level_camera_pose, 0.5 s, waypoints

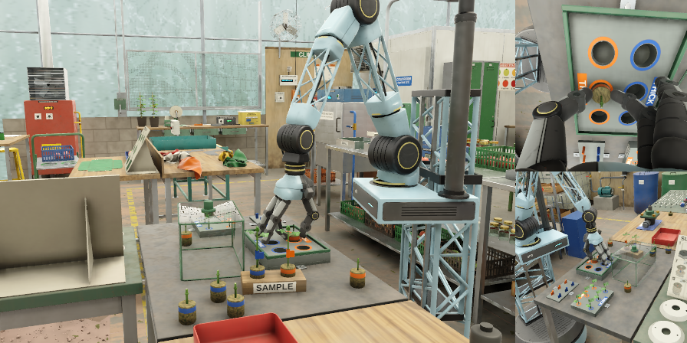R 106 393 1272, -1 100 1, -95 0 -31, 30, tips 0 -27 176, 30 99 175, 0 26 178, -30 99 175. Base. Camera 451, 0 16 99, 100 1 0
R526598568499600501405500469030t500500500i500500500m500500500r500500500 B500500500

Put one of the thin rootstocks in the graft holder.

R526599568499600501405500469034t500498500m500503500
